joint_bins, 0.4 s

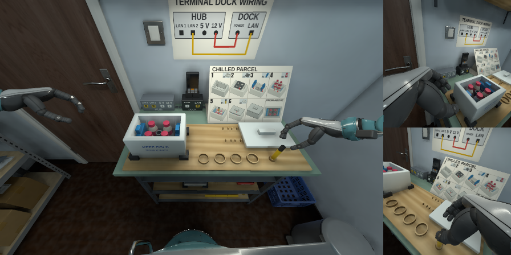R joints 86 98 -91 115 113 -40 4, 406 -373 150, -7 46 -88, 99 14 0, 37, tips 15 21 124, 21 73 126, 4 73 125. L joints 42 78 -23 93 -59 65 -172, 475 359 255, -13 -69 -71, -98 19 0, 39, tips 15 -20 124, 21 -74 125, 4 -74 125. Torso joints 318. Base. Head -3 47. Camera 143 -4 524, 68 -4 -73, -5 -100 0

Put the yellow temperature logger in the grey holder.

126 128 125 125 133 131 120 98 128 128 128 128 128 128 128 128 128 128 128 128 128 128 128 128 105 128 128 128 128 128 128 128 128 128 128 128 128 128 128 128
